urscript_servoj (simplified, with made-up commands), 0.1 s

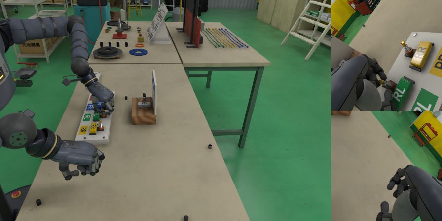R joints 95 107 -98 126 82 -48 6, 399 -419 124, 6 1 -100, 96 26 6, 15, tips 17 26 106, 17 68 108, 7 44 74, -10 40 66, -21 39 59. L joints 89 33 -111 121 40 -51 68, 454 8 36, 3 -3 -100, -76 65 -4, 11, tips 17 -28 106, 17 -66 107, 7 -44 74, -10 -40 66, -21 -39 60. Torso joints 653. Base. Camera 475 -926 621, 22 82 -52, 97 -24 3
right: servoj([1.6534, 1.8724, -1.7119, 2.2068, 1.4397, -0.8309, 0.1053])
right: rq_move(216)
right: set_thumb([0.017, 0.026, 0.106])
right: set_index([0.017, 0.068, 0.108])
right: set_middle([0.007, 0.044, 0.074])
right: set_ring([-0.010, 0.040, 0.066])
right: set_little([-0.021, 0.039, 0.059])
left: servoj([1.5619, 0.5692, -1.9314, 2.1039, 0.7033, -0.8849, 1.1932])
left: rq_move(225)
left: set_thumb([0.017, -0.028, 0.106])
left: set_index([0.017, -0.066, 0.107])
left: set_middle([0.007, -0.044, 0.074])
left: set_ring([-0.010, -0.040, 0.066])
left: set_little([-0.021, -0.039, 0.060])
set_torso([0.653])
set_base([0.000, 0.000, 0.0000])

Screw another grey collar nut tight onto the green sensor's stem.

right: servoj([1.6536, 1.8722, -1.7122, 2.2051, 1.4414, -0.8306, 0.1034])
right: rq_move(217)
right: set_thumb([0.017, 0.025, 0.107])
right: set_index([0.018, 0.067, 0.108])
right: set_middle([0.007, 0.043, 0.073])
left: servoj([1.4701, 0.4491, -1.8431, 2.1303, 0.6069, -1.3457, 1.6359])
left: rq_move(224)
left: set_thumb([0.018, -0.028, 0.106])
left: set_index([0.017, -0.065, 0.107])
left: set_middle([0.007, -0.043, 0.073])
left: set_little([-0.022, -0.039, 0.059])
set_base([0.000, 0.000, -0.0003])
